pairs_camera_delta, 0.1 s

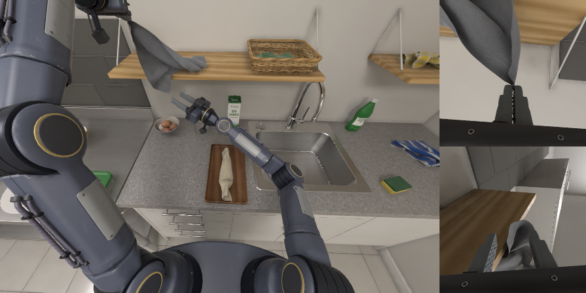R -168 -198 653, -85 -53 8, -46 65 -61, 44. L -285 -396 482, 4 -38 93, -100 -3 3, 1. Base. Head 3 48. Camera 695, 0 -67 -74

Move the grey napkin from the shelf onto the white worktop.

R: position x=-6 y=-3 z=+6 rotation rx=+2.7 ry=-6.7 rz=-1.1 grip=-2 | L: position x=+0 y=+0 z=+1 grip=-1 | base forward=+0 left=+0 turn_left=+0.0
